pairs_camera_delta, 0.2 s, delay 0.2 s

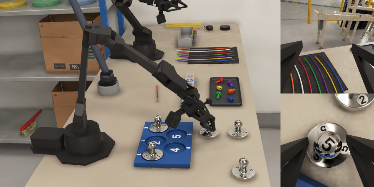R 244 117 1461, 54 69 49, 34 36 -87, 50. L 220 -450 2149, 81 31 -49, -57 30 -76, 66. Camera 777, -8 -90 -42

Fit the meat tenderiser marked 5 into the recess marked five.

R: position x=+1 y=+3 z=+2 rotation rx=+0.2 ry=+0.2 rz=+0.1 grip=-2 | L: position x=+0 y=+0 z=+0 rotation rx=-0.1 ry=+0.0 rz=+0.0
